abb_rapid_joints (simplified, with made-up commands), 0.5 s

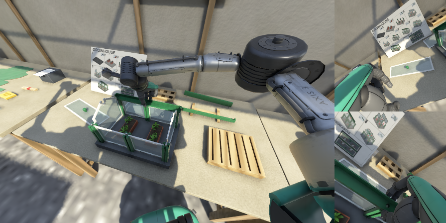R joints 109 20 -104 92 64 -88 104, 562 -38 156, -1 -1 -100, 87 -50 0, 20, tips 15 28 124, 24 62 126, 6 63 125, -10 43 56, -22 41 51. L joints 66 69 -21 87 83 -91 -11, 521 440 317, 0 0 -100, -94 34 0, 19, tips 15 -23 124, 15 -70 125, 7 -44 74, -10 -40 66, -21 -39 59. Torso joints 239. Base. Head -14 37. Camera 141 -21 495, 69 -20 -69, -25 -97 3
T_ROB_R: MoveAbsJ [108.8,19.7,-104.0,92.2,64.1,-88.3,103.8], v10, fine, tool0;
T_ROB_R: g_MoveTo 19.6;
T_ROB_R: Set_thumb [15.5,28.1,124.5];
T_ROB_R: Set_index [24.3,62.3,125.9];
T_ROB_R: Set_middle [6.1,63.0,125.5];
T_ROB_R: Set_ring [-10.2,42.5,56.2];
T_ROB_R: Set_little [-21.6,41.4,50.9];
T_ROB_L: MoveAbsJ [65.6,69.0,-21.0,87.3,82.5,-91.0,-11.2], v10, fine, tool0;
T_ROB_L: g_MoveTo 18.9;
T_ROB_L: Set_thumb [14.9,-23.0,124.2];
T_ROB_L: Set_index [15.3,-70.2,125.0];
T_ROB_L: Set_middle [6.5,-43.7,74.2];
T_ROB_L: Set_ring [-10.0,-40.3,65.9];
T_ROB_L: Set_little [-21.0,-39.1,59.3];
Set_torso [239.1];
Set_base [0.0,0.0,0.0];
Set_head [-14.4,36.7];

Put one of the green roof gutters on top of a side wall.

T_ROB_R: MoveAbsJ [108.6,19.6,-104.0,92.5,63.9,-88.3,104.1], v10, fine, tool0;
T_ROB_R: g_MoveTo 18.6;
T_ROB_R: Set_thumb [15.4,28.0,124.5];
T_ROB_R: Set_index [24.3,62.9,126.4];
T_ROB_R: Set_middle [6.1,63.5,126.0];
T_ROB_R: Set_ring [-10.5,42.1,55.7];
T_ROB_R: Set_little [-21.2,41.4,50.9];
T_ROB_L: g_MoveTo 18.8;
T_ROB_L: Set_thumb [15.1,-23.2,123.7];
T_ROB_L: Set_index [15.2,-70.2,125.0];
T_ROB_L: Set_middle [6.5,-43.8,74.3];
T_ROB_L: Set_ring [-10.1,-40.4,66.0];
T_ROB_L: Set_little [-20.4,-38.6,59.0];
